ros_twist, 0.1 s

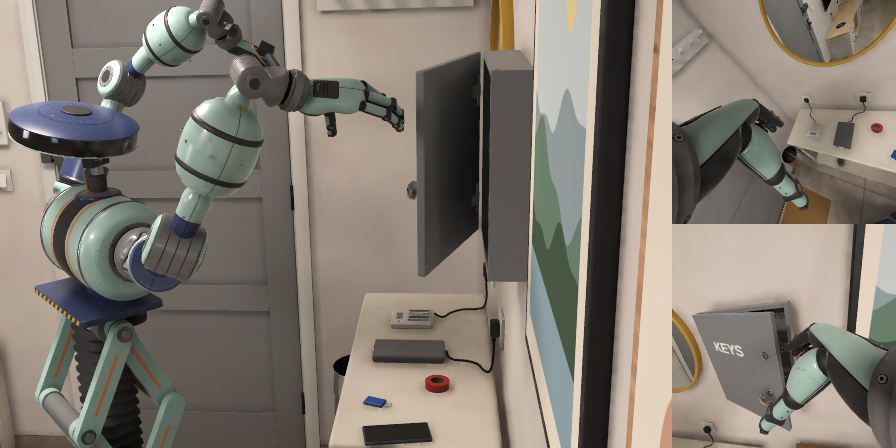R 241 -680 762, 69 25 -68, 55 -79 27, 96, tips 15 -12 123, 21 106 124, 4 106 125, -13 107 122. L 452 -35 721, 0 0 -100, -100 0 0, 96, tips 15 12 123, 21 -106 124, 4 -106 125, -13 -107 122. Camera -650 -1762 1019, 58 76 -29, 79 -62 -4

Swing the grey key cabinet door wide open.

right_twist: {linear: {x: 0.112, y: -0.083, z: -0.008}, angular: {x: 0.00, y: 0.00, z: 0.00}}
right_gripper: {position: 0.096}
right_thumb: {thumb_x: 0.000, thumb_y: 0.000, thumb_z: 0.000}
right_index: {index_x: 0.000, index_y: 0.000, index_z: 0.000}
right_middle: {middle_x: 0.000, middle_y: 0.000, middle_z: 0.000}
right_ring: {ring_x: 0.000, ring_y: 0.000, ring_z: 0.000}
left_twist: {linear: {x: 0.000, y: 0.000, z: 0.000}, angular: {x: 0.00, y: 0.00, z: 0.00}}
left_gripper: {position: 0.096}
left_thumb: {thumb_x: 0.000, thumb_y: 0.000, thumb_z: 0.000}
left_index: {index_x: 0.000, index_y: 0.000, index_z: 0.000}
left_middle: {middle_x: 0.000, middle_y: 0.000, middle_z: 0.000}
left_ring: {ring_x: 0.000, ring_y: 0.000, ring_z: 0.000}
